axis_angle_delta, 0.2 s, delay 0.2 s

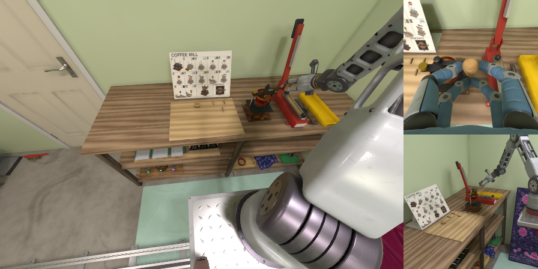R 766 -348 246, 76 1 -65, 1 -100 0, 24, tips 18 -20 146, 18 20 146, -18 6 146, -18 -5 146. Base. Head -6 54. Camera 195 183 672, 58 -6 -81, -10 -99 0

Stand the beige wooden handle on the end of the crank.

position: 1.4 0.0 0.0; rotation: -0.20 -0.78 -0.60 0.1; gripper: 0.9; thumb: 0.0 1.0 -0.4; index: 0.0 -1.5 -0.5; middle: 0.0 -1.7 -0.8; ring: 0.0 1.6 -0.8
head: -0.1 0.0
